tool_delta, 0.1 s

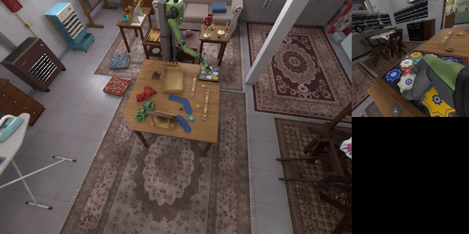R 426 1439 1579, 68 72 11, 18 -2 -98, 33, tips 16 15 124, 14 81 125, 6 45 63, -10 43 55. Base. Camera 1482, -2 87 49, 100 3 0

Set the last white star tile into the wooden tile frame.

R499500500500500500503t500497500i500502500m500500500r500500500 B500500500
